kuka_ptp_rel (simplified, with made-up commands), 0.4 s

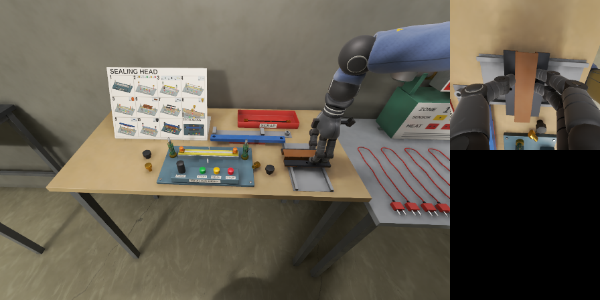R joints 127 56 -132 120 -71 11 -25, 642 -390 51, 0 0 -100, -99 12 0, 33, tips 0 -28 176, 15 27 177, -15 27 177. Torso joints 602. Base. Head -4 43. Camera 138 -13 573, 72 -5 -69, -7 -100 0

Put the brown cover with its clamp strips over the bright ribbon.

PTP_REL {A1 3.95, A2 -2.97, A3 2.89, A4 0.47, A5 -2.68, A6 5.59, A7 3.12}
GRIP(18.0)
